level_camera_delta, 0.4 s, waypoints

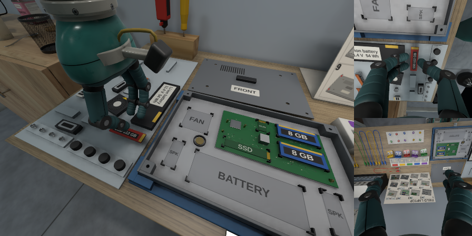R 468 -248 49, 0 100 0, -93 0 37, 126, tips 0 -75 146, 12 74 147, -12 74 147. L -85 174 156, 0 100 0, -38 0 -93, 17, tips 0 18 145, 12 -16 147, -12 -16 146. Base. Head 22 49. Camera 237, 0 75 66, 100 0 0

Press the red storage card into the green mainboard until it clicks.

R500501500500500500500 L480511504500500501501t500500501i500500500m500500500 B500500500
